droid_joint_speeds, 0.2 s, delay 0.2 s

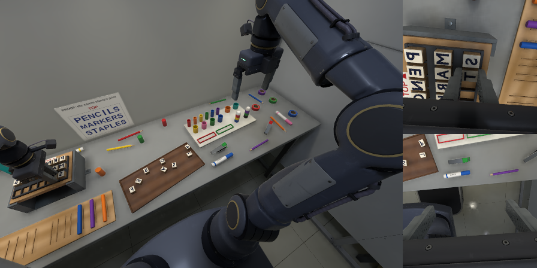R joints 27 -4 23 73 -19 107 -11, 336 -364 377, 0 0 -100, 0 -100 0, 110. L joints 9 31 -3 79 -20 67 -94, 519 353 110, 0 0 -100, -100 -2 0, 23. Torso joints 438. Base. Camera 41 -36 648, 58 -30 -76, -46 -89 0

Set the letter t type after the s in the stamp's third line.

[0.00, 0.00, 0.00, 0.00, 0.00, 0.00, 0.00, 0.00, 0.00, 0.00, 0.00, 0.00, 0.00, 0.00, 0.00, 0.66, 0.000, 0.000, 0.000, 0.00]
